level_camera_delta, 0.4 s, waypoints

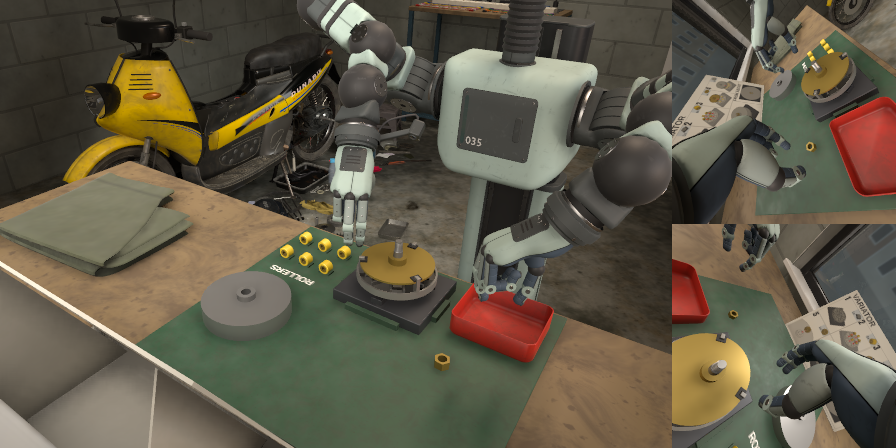R 34 386 669, -1 100 0, -17 0 -98, 42, tips 13 12 104, 20 67 105, 5 67 105, -9 34 55. L 204 391 521, 0 100 0, 99 0 -16, 17, tips 13 -19 104, 13 -60 106, 6 -36 62, -9 -34 55. Base. Camera 519, 0 49 87, 100 -1 0

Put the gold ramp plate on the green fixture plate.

R565508512500500500501t500500500i500500500m500500500r500500500 L500500500t500500500i500500500m500500500r500500500 B500500500
